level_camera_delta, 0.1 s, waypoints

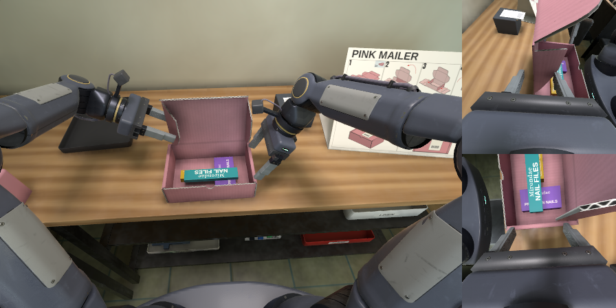R 68 461 387, -45 89 -3, -7 0 100, 100. L -158 403 444, 86 51 6, 8 -1 -100, 60. Base. Camera 541, 0 75 66, 100 0 0

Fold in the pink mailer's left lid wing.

R499509500501500498499 L515500508500500500460 B500500500
